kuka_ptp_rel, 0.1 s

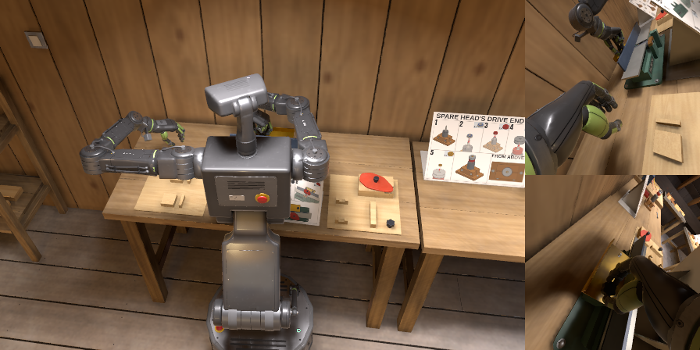R joints 87 -6 -96 59 79 -115 158, 500 -2 143, 1 5 -100, -8 -100 -5, 25, tips 15 26 124, 24 67 126, 6 66 125, -11 43 56, -22 42 51. L joints 73 91 -85 104 137 -49 -71, 401 352 168, 13 -23 -97, -48 84 -26, 24, tips 15 -27 124, 21 -66 126, 5 -66 125, -13 -67 121, -27 -68 110. Torso joints 464. Base. Camera -1079 -141 1501, 69 6 -72, 5 -100 -3

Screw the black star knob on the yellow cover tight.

R: PTP_REL {A1 0.14, A2 0.32, A3 -0.28, A4 1.11, A5 -0.51, A6 0.32, A7 -0.66}
R: GRIP(12.2)
R: SET_thumb({thumb_x -1.1, thumb_y -6.1, thumb_z 1.0})
R: SET_index({index_x 0.0, index_y 4.0, index_z 1.0})
R: SET_middle({middle_x -0.2, middle_y 4.0, middle_z 1.0})
L: GRIP(24.3)
